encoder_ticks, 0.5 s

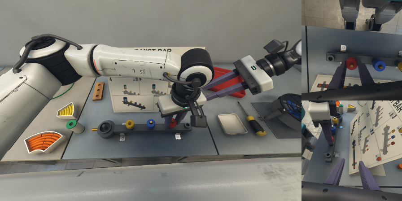R joints 63 83 -61 110 125 -70 118, 406 -255 160, 9 68 -72, 99 -13 0, 45. L joints 90 -5 -89 99 -90 91 -64, 307 -100 98, 0 0 -100, -21 98 0, 33. Torso joints 373. Base. Head -3 54. Camera 143 -4 482, 59 -3 -81, -5 -100 0
2765,2988,1357,3299,3472,1251,3393,45,3074,1995,1040,3172,1028,3088,1315,33,373,0,0,2048,2014,2663

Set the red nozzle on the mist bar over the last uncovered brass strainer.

2765,2989,1357,3299,3472,1251,3393,45,3075,1996,1041,3173,1029,3087,591,28,373,0,0,2048,2016,2661
